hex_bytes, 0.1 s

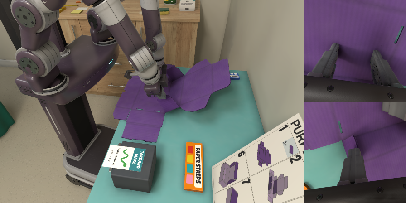R 16 508 611, 28 91 30, 12 -34 93, 0. L -2 584 770, 0 100 0, 20 0 98, 60. Base. Camera 599, -3 66 75, 100 4 0

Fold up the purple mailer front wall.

87F78776D84587F6AFFFD8027FC7FF8008008005BD800800800
